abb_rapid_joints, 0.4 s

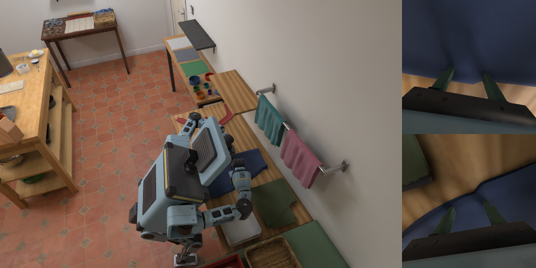R joints 113 -5 -88 82 -100 91 -11, 449 112 784, 0 0 -100, -99 -14 0, 65. L joints 103 70 -77 125 80 -89 -28, 419 327 782, 0 1 -100, -99 -15 0, 67. Torso joints 313. Base. Camera 144 -843 2349, 5 68 -73, 99 -13 -4
T_ROB_R: MoveAbsJ [113.3,-5.0,-88.3,82.4,-100.3,91.3,-10.9], vmax, fine, tool0;
T_ROB_R: g_MoveTo 65.4;
T_ROB_L: MoveAbsJ [102.5,70.1,-77.2,124.5,80.3,-88.7,-27.7], vmax, fine, tool0;
T_ROB_L: g_MoveTo 67.0;
Set_torso [313.1];
Set_base [0.0,0.0,0.0];

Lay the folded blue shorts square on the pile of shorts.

T_ROB_R: MoveAbsJ [112.7,-5.0,-88.8,82.1,-100.8,90.7,-11.1], vmax, fine, tool0;
T_ROB_L: MoveAbsJ [101.8,70.0,-77.5,124.3,79.5,-88.0,-27.8], vmax, fine, tool0;
T_ROB_L: g_MoveTo 64.0;
Set_base [0.0,0.2,0.0];
